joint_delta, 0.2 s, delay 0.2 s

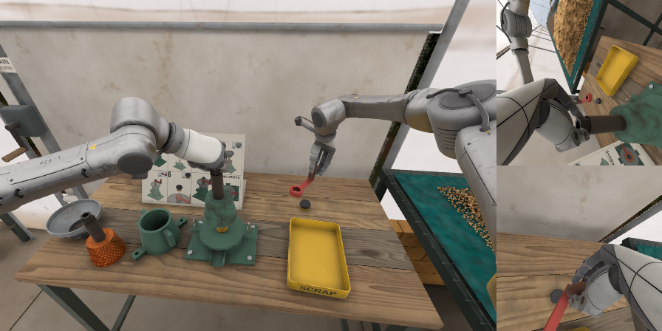R joints 91 53 -110 53 -76 63 -114, 759 -351 1041, -23 27 -93, 60 -71 -36, 19, tips 16 33 134, 25 68 135, 6 68 135, -11 63 132. L joints 69 50 -55 121 74 -53 -32, 626 0 1185, 57 -17 -80, 28 96 0, 9, tips 16 -33 134, 17 -68 136, 7 -49 67, -11 -47 60. Torso joints 822. Base. Head -9 36. Camera 147 -15 1537, 80 -12 -59, -15 -99 0

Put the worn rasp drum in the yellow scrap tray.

R500501501502501501500485t499516495i498489497m501495498r500500500 L561513535490574465502491t505460480i509544476m500500500r500500500 B500500500
